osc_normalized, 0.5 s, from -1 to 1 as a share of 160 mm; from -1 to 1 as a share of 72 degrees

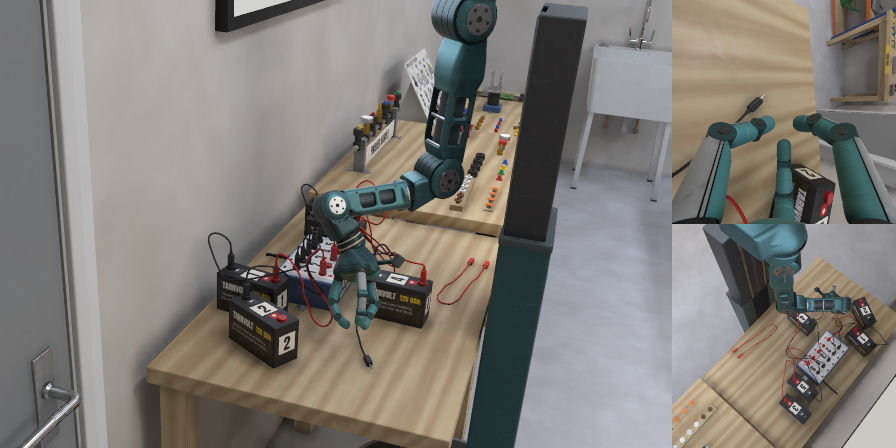R 181 287 89, -25 65 -72, 60 69 41, 26, tips 0 -21 152, 18 11 152, -19 11 152. Base. Camera -135 1632 888, 25 -89 -39, -95 -29 6

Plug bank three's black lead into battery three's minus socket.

[-0.085, -0.083, -0.176, -0.037, 0.036, 0.063, 0.65, 0.000, 0.000, 0.000, 0.000, 0.000, 0.000, 0.000, 0.000, 0.000, 0.000, 0.000, 0.000]
